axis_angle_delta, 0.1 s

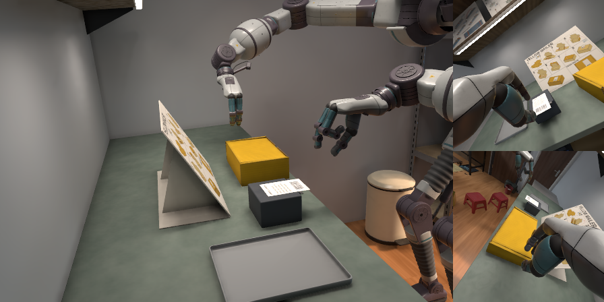R 775 -289 154, 1 0 -100, 16 99 0, 25, tips 21 36 153, 30 81 155, 6 81 154. L 658 193 174, 47 -2 -88, -88 3 -48, 17, tips 21 -32 153, 23 -84 154, 9 -54 93. Base. Camera 1119 1006 489, -21 -92 -32, -97 25 -8

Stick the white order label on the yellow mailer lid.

right position: 0.0 0.0 0.0; gripper: 2.5; thumb: 0.0 0.0 0.0; index: 0.0 0.0 0.0; middle: 0.0 0.0 0.0
left position: 0.2 0.0 -0.5; rotation: 0.01 -1.00 0.01 1.6; thumb: 0.0 0.0 0.1; index: 0.0 0.0 0.0; middle: 0.0 0.0 0.0
base: 0.0 0.0 0.0
